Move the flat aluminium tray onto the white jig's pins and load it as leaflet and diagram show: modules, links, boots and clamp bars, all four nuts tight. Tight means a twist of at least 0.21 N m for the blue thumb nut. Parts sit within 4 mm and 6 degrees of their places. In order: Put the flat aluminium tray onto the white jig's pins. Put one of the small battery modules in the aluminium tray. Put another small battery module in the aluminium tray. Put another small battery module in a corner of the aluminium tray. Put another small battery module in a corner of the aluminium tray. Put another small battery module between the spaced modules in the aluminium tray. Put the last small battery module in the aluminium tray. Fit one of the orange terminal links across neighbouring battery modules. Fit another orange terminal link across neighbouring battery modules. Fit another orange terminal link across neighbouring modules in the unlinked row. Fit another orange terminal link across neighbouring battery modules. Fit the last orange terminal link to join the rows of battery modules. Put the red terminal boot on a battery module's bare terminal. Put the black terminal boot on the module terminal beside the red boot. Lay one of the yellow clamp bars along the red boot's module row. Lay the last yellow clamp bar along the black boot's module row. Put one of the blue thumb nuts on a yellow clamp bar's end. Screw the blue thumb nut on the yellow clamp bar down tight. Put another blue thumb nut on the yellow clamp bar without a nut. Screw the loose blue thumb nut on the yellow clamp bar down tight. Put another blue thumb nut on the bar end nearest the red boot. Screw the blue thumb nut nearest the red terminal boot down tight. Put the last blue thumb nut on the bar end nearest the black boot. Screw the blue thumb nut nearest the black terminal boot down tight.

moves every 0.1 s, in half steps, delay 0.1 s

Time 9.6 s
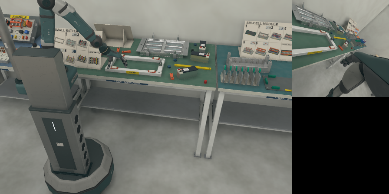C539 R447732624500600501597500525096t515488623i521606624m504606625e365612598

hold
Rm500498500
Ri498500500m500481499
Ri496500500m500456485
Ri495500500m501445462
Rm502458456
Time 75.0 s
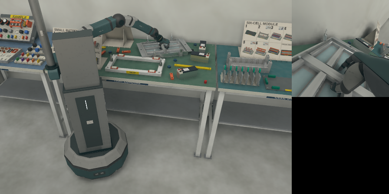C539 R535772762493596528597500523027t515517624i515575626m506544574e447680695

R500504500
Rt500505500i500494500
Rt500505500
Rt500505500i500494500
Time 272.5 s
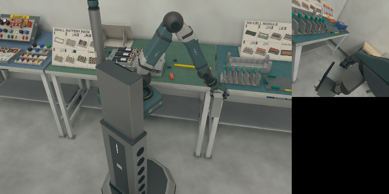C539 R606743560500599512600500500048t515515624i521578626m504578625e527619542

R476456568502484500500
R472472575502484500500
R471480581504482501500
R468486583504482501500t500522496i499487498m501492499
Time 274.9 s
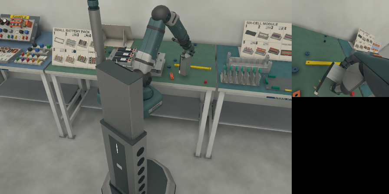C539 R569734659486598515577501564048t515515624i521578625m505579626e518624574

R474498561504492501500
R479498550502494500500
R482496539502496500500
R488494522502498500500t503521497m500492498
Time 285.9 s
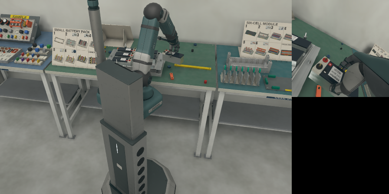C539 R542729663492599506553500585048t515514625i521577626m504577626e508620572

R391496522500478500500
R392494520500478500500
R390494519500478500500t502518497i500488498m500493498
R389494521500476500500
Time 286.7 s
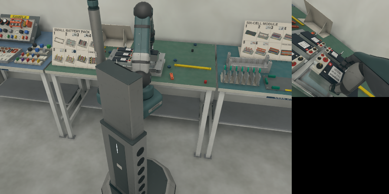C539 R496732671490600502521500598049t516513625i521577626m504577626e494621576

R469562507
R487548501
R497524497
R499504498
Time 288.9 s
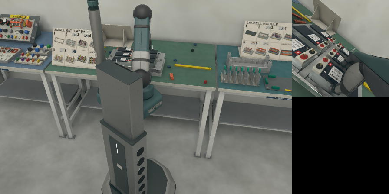C539 R492749673490599502518500598049t515513625i521577626m504578626e493628588

R500504498
R502506499
R502504499
hold
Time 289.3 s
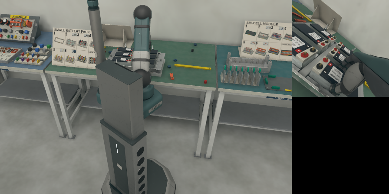C539 R493751673490599503518499598049t515513625i521577626m504577625e494629589

hold
R500504500t501514498i499491498m500495499
Rt500505500i500497500m500498500
Rt500499500i500502500m500502500
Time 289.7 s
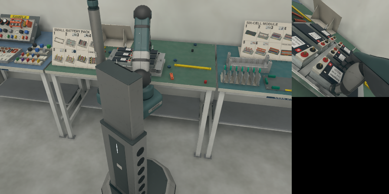C539 R493751673490599503518499598050t515512625i521577626m504577626e494629589

Rt500497500i500504500m500504500
Rt500496500i500505500m500506500
Rt500496500i500507500m500508500
Rt500498500i500505500m500509500
Rt500501500i500502500m500509500
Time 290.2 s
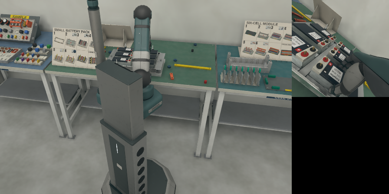C539 R493751672490599503518499598058t515508625i521584626m504580625e494629589

R500496502m499509500
R501470504m499509500
R502446507500504502500m499509500
R509444515504514509500m500501500
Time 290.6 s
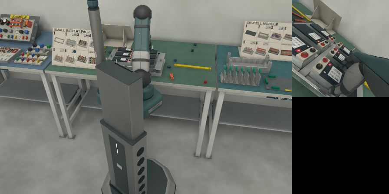C539 R493747673490599503519499598062t515509625i521584626m504588625e494627586

R516454525509524515500m500496500
R521468532510528519500
R522478535510528519500
R523482533512528519500
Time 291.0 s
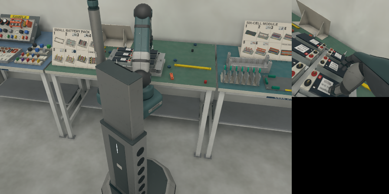C539 R496738679480597511536497593060t515509625i521584626m504585625e495626584

R523482533513528520500
R523484533513528522500
R522482535513528522500
R524482535513526522500
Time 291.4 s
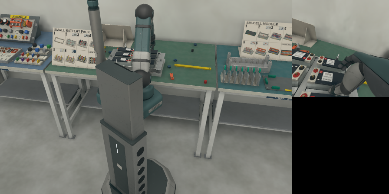C539 R500734687468591525556496583060t515509625i521584626m504585625e497627586

R525482533513526522500
R523484531513524522500
R520486526512520519500
R512490518508512510500
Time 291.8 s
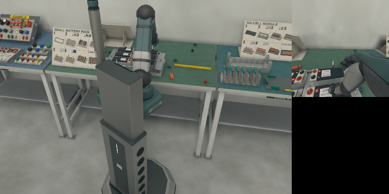C539 R504730695460582540571500571060t515509625i521584626m504585625e498628588

R505496505503504503500
hold
hold
hold
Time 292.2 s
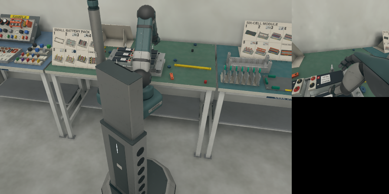C539 R505729696459580544573500568060t515509625i521584626m504585625e498629588

hold
R500502500
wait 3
Rt500499500i499501500m500498500
Rt500495500i498506500m500489498
Rt500487500i496514500m501467479
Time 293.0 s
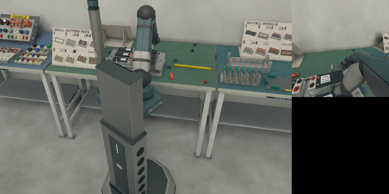C539 R505729696459580544573500568060t515509625i521585626m504585625e499629588

Rt500482499i495518499m502462461
Rt500483498i496512498m502474456
Ri498507498m502490471
Rm501499488
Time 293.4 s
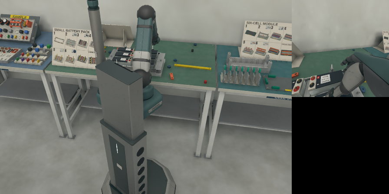C539 R505729696459580544573500568067t515492624i516602625m506545588e499629588

Rt501499500m500499495
Ri500501500
hold
hold
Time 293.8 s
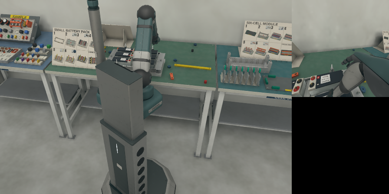C539 R505729696459580544573500568072t515488623i515606624m506543575e499629588

B502500497
B507500489
B514500476
R506502501 B522499464
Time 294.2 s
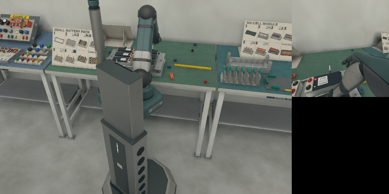C539 R513729697461580545575500566072t516488623i515606624m506543574e503629590

B530499453
B535498444
R502500500 B540498435
B544497430
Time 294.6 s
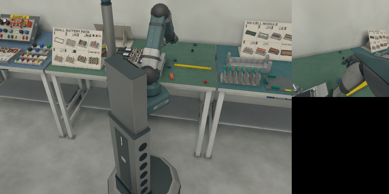C539 R547730700468580550584500554072t516488623i515606624m506543574e518629594

B547497426
R504502500 B547497425
B547497425
B546497427
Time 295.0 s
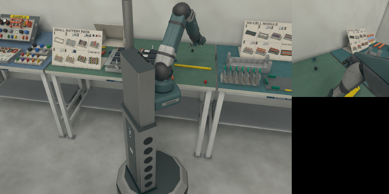C539 R606730693481580556595500532072t516488623i515606624m506543574e554629598

B543497431
B539497437
R498498499 B534498447
B528498458
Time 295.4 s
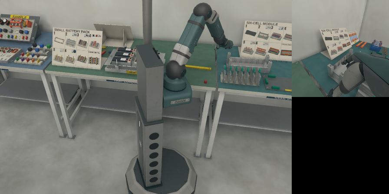C539 R649730677492580559599500513072t516488623i515606624m506543574e580629594

B521499467
R497498499 B514499479
R496498500 B506499491
B497499498
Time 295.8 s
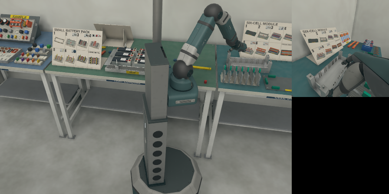C539 R663730670496580560600500506072t516488623i515606624m506543574e588629592

B488499500
R497498499 B480499499
B472500497
B464500495
